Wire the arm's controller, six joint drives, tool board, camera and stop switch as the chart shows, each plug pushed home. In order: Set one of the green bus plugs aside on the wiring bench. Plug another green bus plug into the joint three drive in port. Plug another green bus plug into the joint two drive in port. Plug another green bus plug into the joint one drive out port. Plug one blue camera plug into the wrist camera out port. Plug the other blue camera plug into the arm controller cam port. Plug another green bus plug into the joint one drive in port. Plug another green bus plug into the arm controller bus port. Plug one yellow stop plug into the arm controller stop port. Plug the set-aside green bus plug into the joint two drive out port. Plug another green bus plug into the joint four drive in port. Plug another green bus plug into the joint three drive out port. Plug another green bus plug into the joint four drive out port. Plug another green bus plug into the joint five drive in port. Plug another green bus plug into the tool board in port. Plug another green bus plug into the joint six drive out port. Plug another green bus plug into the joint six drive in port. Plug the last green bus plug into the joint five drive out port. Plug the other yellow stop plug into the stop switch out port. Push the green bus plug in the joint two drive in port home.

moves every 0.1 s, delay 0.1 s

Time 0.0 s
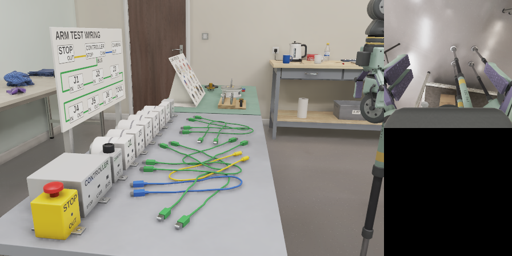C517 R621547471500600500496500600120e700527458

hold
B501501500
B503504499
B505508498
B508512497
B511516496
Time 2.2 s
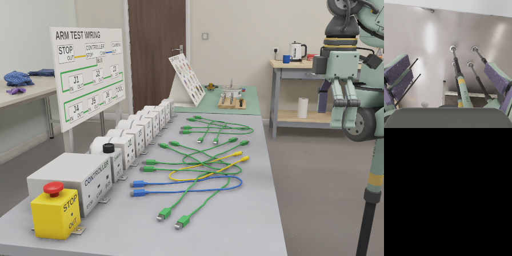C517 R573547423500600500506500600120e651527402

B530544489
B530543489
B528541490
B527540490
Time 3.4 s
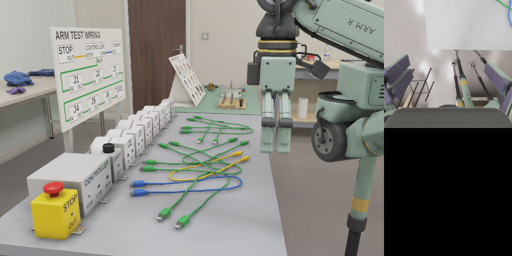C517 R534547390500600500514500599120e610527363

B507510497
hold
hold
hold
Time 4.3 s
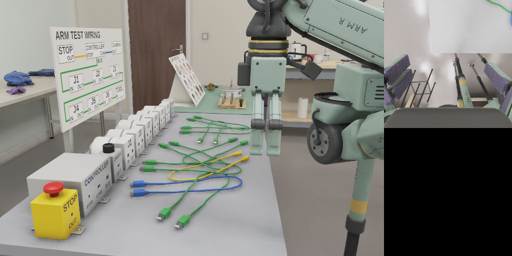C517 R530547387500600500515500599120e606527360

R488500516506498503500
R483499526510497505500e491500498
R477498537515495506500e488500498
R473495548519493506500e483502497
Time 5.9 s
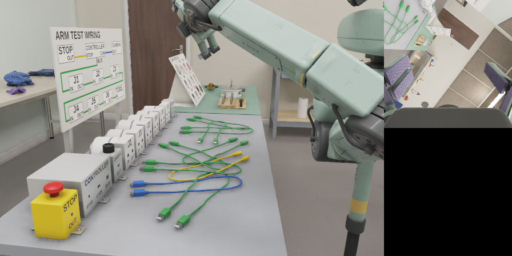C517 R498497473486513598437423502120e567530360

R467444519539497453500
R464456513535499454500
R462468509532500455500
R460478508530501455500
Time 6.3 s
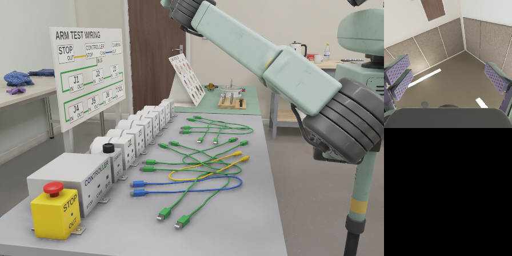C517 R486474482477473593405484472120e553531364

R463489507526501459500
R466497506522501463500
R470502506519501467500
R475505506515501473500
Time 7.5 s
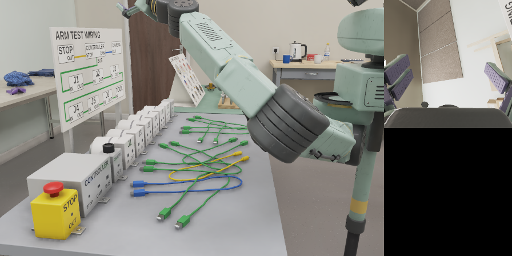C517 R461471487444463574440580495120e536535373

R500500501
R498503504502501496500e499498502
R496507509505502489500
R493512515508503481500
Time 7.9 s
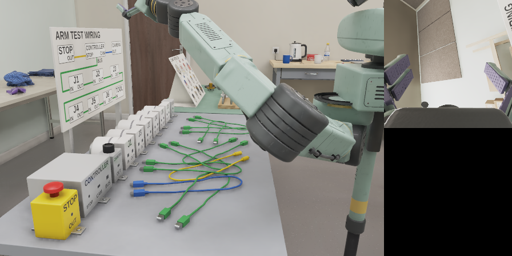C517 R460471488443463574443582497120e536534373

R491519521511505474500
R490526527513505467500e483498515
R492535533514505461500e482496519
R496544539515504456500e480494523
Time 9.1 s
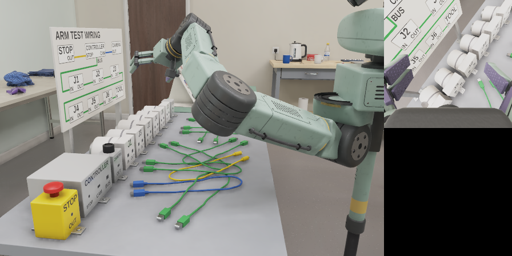C517 R467537519445561557583530548120e514533400

R554555487482485461500e487499529
R554543482480486466500e489498528
R551532479479488472500e491499526
R544520479480490478500e493499523
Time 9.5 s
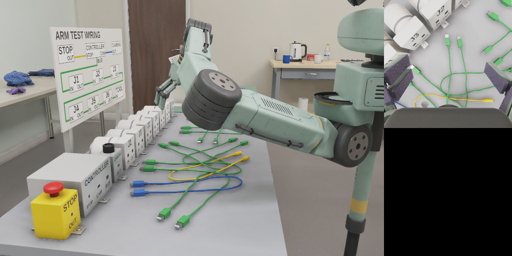C517 R489559513477593529578501562120e509533410

R536513481482492482500e494499520
R528508483484495486500e495499517
R519504488488497491500e497499512
R510501493493498495500e498500507
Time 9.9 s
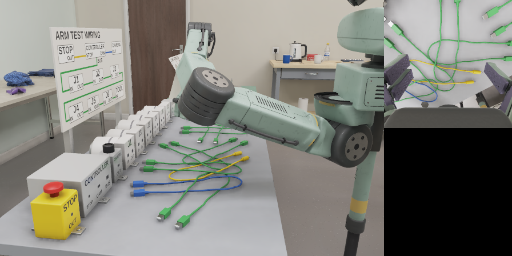C517 R503564506497600504571499570120e507533417

R504500497
hold
hold
hold
R493504505500500500460
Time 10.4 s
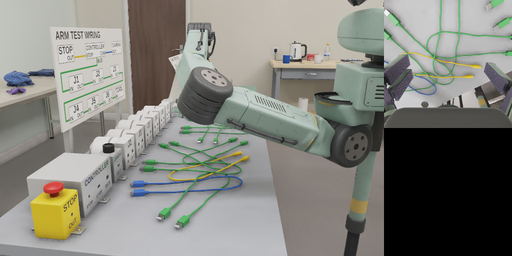C517 R505564505500600500570500571120e506533419

R485509511500500500460
R476516519500500500460
R468520525500500500460
R463523529500500500460
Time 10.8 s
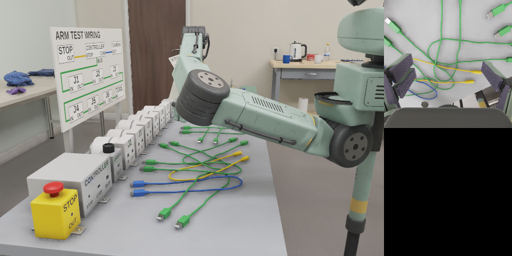C517 R500567509500600500570500571109e505535423

R461524530501500501460e493511529
R464523528501500501460e495509527
R469520524501500501460e497507523
R476516519501500501460e497508520
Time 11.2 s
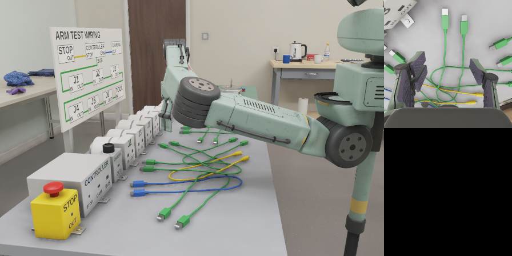C517 R485577520501600499570500571073e501539435

R482512514500500502467e499506513
R491507507
hold
R500500500501500500500
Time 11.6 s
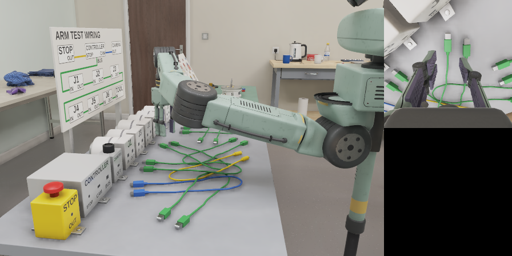C517 R477582526500600499570500571036e501542442

R500499500
R500501500
R499508501
R498516502
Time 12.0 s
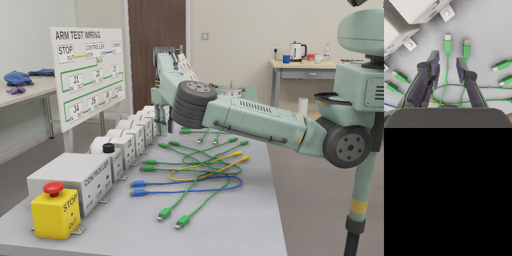C517 R477582526500600500570500571030e501542442

R498524502
R498526502
R499522501
R499516500e499505498
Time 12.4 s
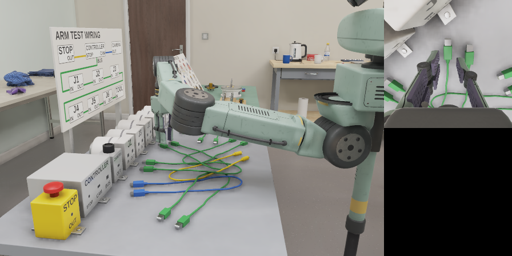C517 R476592527500600500570500571030e499548441

R500508500
R500503500
hold
R500500500500500500470
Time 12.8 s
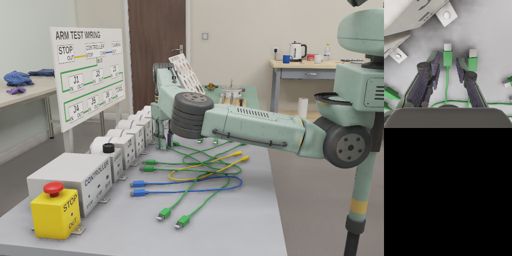C517 R476595527500600500570500571030e499548441

hold
hold
hold
hold
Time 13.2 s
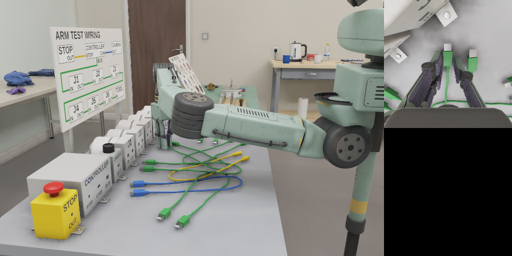C517 R476595527500600500570500571016e499548441

hold
hold
hold
R502491498
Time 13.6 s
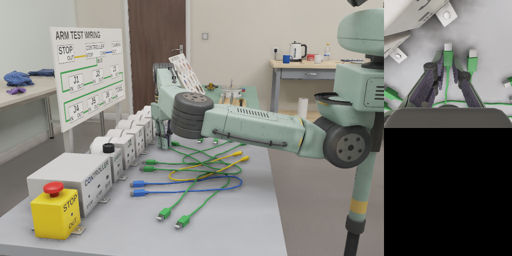C517 R476595527500600500570500571015e499548441

R504482493
R506474481500496500500
R507472469500492500500
R506473457500485500500e507484461
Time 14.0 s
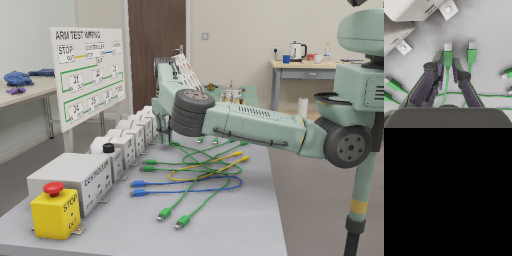C517 R477589524500600500569500572015e500546438

R506476452500480499500e510484455
R506479448500475499500
R507482446499472499500
R509487445499469499500
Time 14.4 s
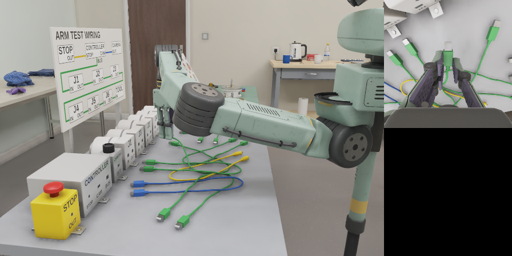C517 R480579505499600501548499588015e504540420

R510491446499468499500e522491452
R512494445500466499500e527490450
R514497445500465499500e530492451
R514499446500464499500e533494453
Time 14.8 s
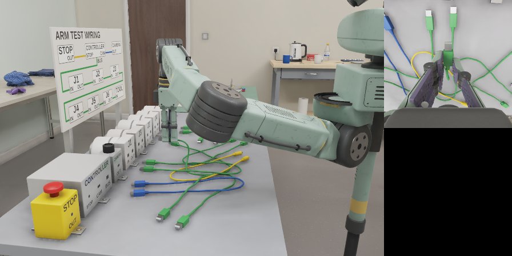C517 R484575483499600501505499600015e513536400

R514501445499463499500
R516501447499464499500
R519503447499463499500
R522505449500464499500e547496462
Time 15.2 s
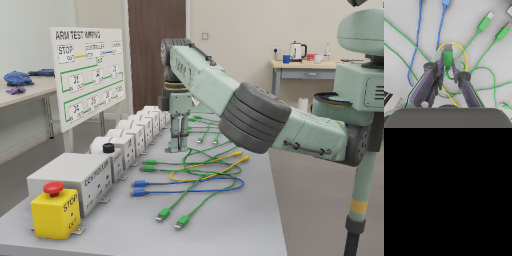C517 R490575460499600500454499589015e528535381

R525507451500466499500e551497464
R529510453500467499500
R531511456500469499500
R533513457500471499500
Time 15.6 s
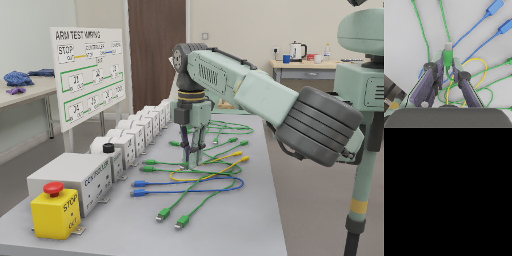C517 R502578438499600501415499552015e554535362

R535514459499474499500
R533517462499478499500
R530519464500482499500e555513487
R524522471500490500500
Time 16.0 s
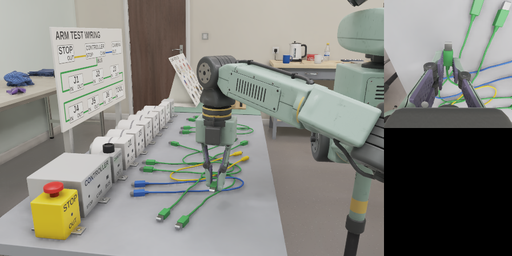C517 R515583423500600500402500522015e572538355

R518523479500496500500
R509521490
R503517496
R501509499
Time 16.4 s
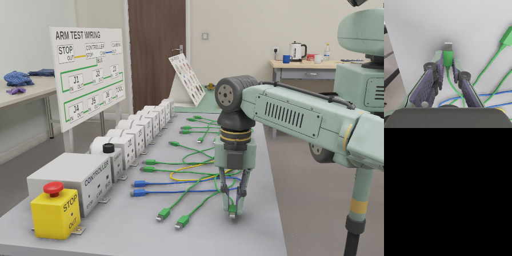C517 R522593414500600501401500512015e587546352

R500503500
hold
hold
R500500500500500500515
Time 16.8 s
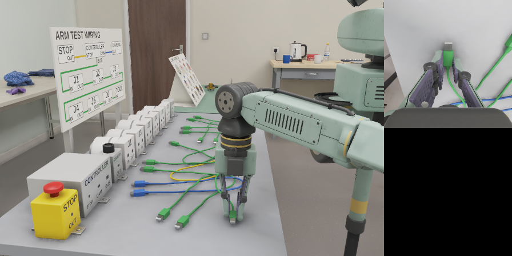C517 R522595414500600500401500512015e587547352

hold
hold
hold
hold
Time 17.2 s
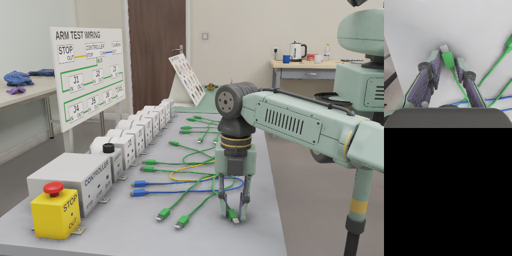C517 R522595414500600500401500512030e587547352

hold
R500498501
R499491503
R497482508500501500500
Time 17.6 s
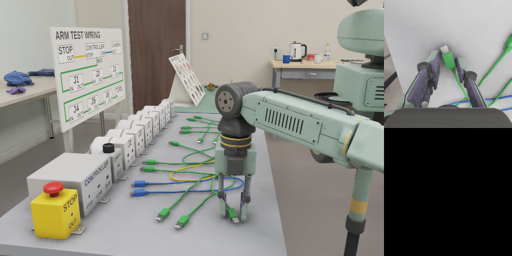C517 R523594414500600500401500512030e587547352

R493477521500506500500
R490474534500512500500
R487477544500518500500e450476514
R485478548500521500500
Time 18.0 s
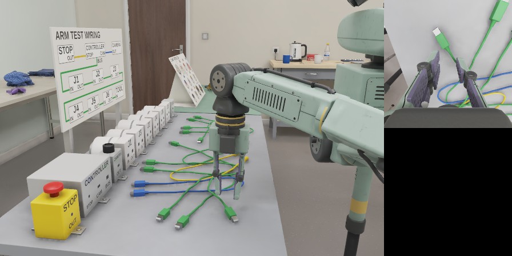C517 R519584426500600500404500527030e573538355

R485480551500525500500
R485481550500527500500
R485483552501529500500
R484486551501530500500
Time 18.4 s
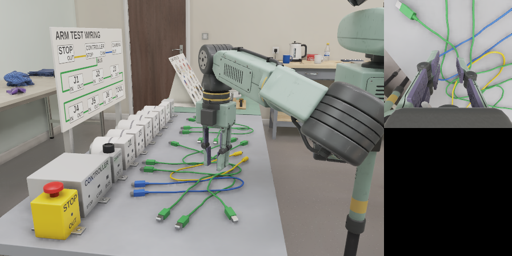C517 R513576445500600499417500556030e554532363

R484491553501532500500
R484495553500533500500e450496542
R484499554500534501500e454498545
R484502553501533501500
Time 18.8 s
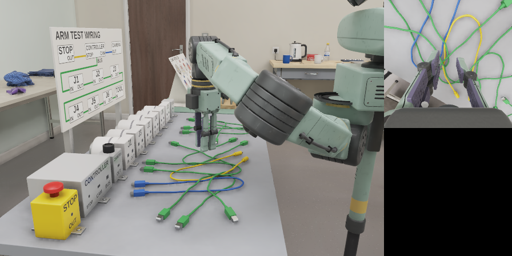C517 R506573469501600499456501590030e527529384

R483503554501533500500
R483504554501534500500
R484504553501532501500e469509550
R484504553501531501500e475506550
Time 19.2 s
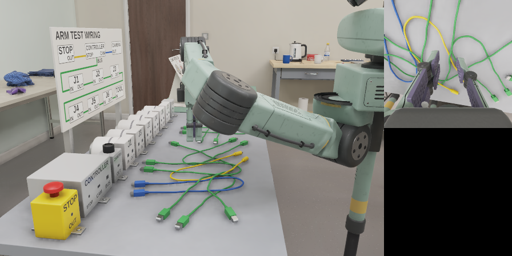C517 R500574489501600499497501600030e515532399

R483504554501530501500e478507552
R483505553501528501500e482508551
R483507553501526501500e485510552
R484509550501524501500e489510549
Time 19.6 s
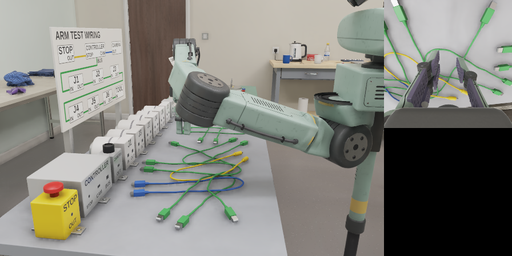C517 R493575511501600500538500593030e505535421

R486512544501519501500e493509542
R487514537501514501500e496508535
R490514528501510501500
R492512519500507501500
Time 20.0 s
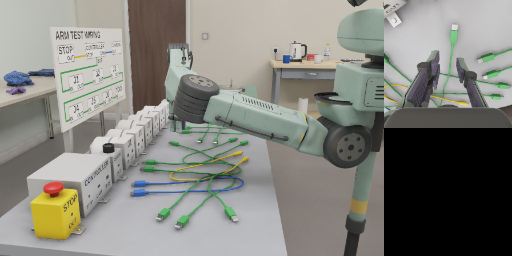C517 R488580529501600500560500580030e502538440

R496506509
R498502502
hold
hold
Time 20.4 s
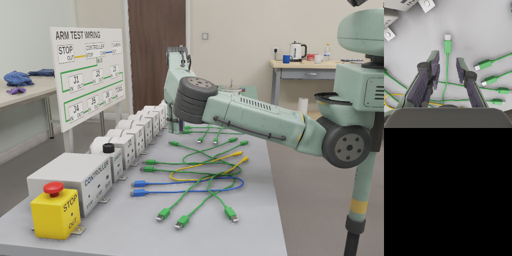C517 R487582532500600499564501577030e501540446

R498508501
R497517502
R497525502
R498525501e497512498
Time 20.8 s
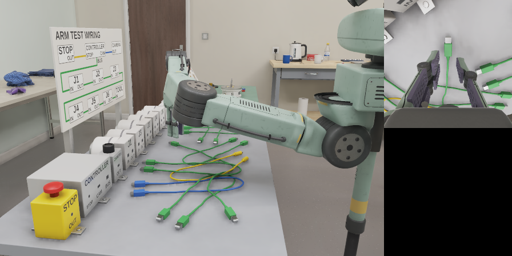C517 R486588533500600500564500577030e500543445

R499521500501500500500e498508496
R500515500
R500509500
hold
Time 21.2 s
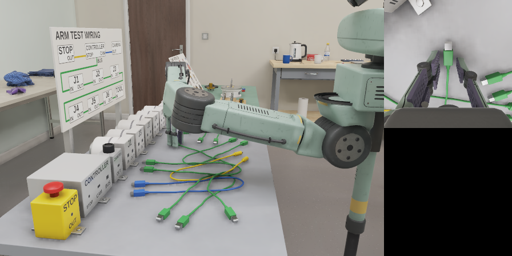C517 R486595533500600500564500577030e500546444

hold
R500500500500500500470
hold
hold
hold
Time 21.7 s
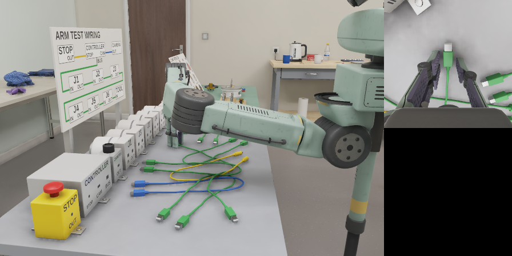C517 R486595533500600500564500577027e500546444

hold
hold
hold
hold
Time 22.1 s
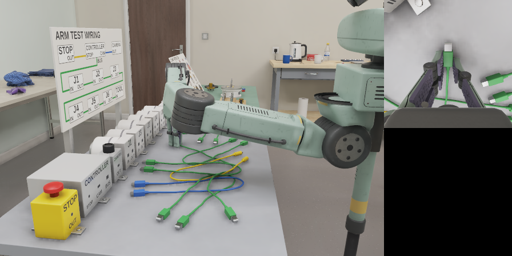C517 R486595533500600500564500577015e500546444

hold
hold
R500491499
R499482496500498500500
R497474486500492500500
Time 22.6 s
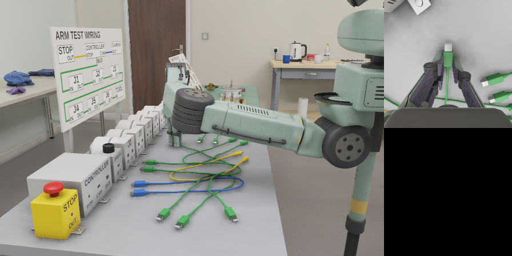C517 R486594533500600500564500577015e500546444

R494472474500486500500
R491478460500479499500e504486465
R488489453500474499500e505490459
R481500453499474499500e506496459
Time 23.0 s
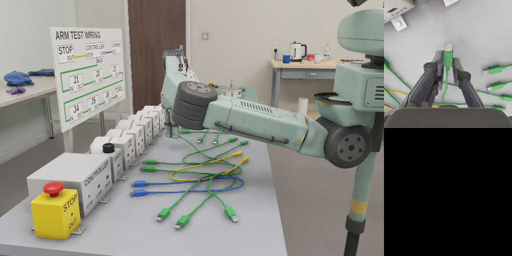C517 R483584523500600501549500587015e501541436

R475506462499477499500e505501470
R471508476499483500500
R472509491500490500500
R477507500
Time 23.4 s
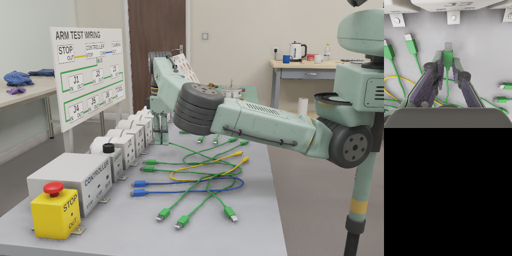C517 R474585507500600500518499598015e503541423

R483504502
R491501502
R497500501
hold
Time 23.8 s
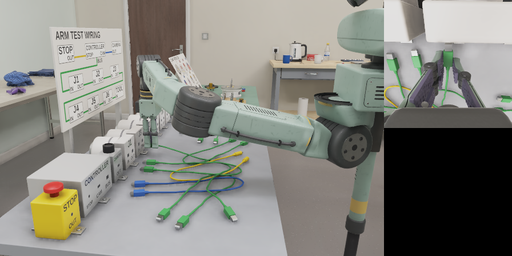C517 R467587507501600500514499599015e502542426

hold
hold
R498500501500500501500
R495499502
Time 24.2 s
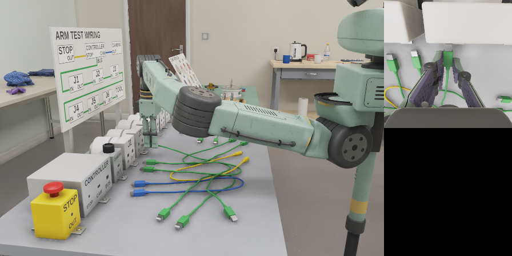C517 R467587508500600501514499599015e502542426

R493499502500499501500
R493500501
R494500501
R494500501
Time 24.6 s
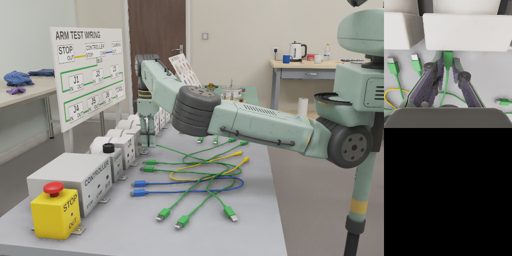C517 R464587508499600500514500599015e502542427

R492500501
R489500501500500501500
R489500502
R488500502e500497505
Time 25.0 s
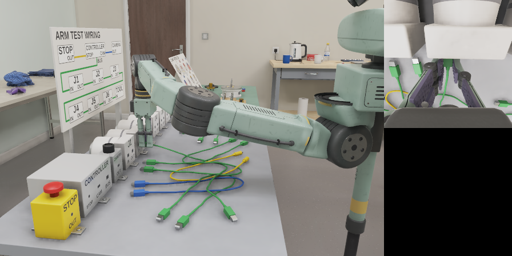C517 R462587508500600500514500599015e501543429

hold
hold
R495501501
R498501500
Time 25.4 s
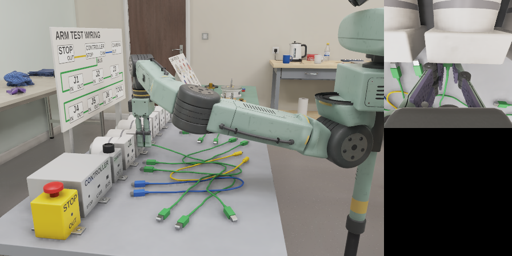C517 R461587509501600500514500599015e501542430

R500500500
R501500500
hold
hold
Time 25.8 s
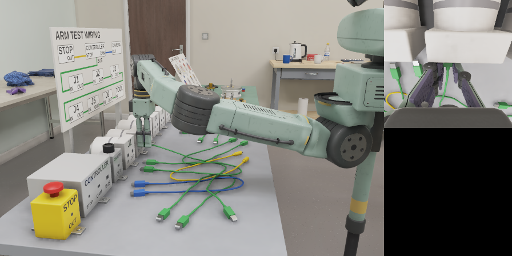C517 R461587509499600500514500599015e501542429

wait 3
R502500500
hold
hold
R499499500500501500500
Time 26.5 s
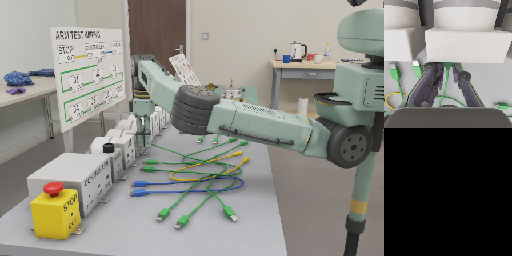C517 R461587509498600500513500599015e501542429

R496499501500501501500
R494500501
R493500502
hold
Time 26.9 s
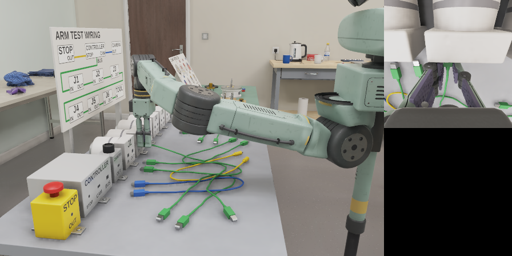C517 R461587509499600500514500599015e501542430

R493500502
R493500502501500503500
hold
R496500501
R499500500
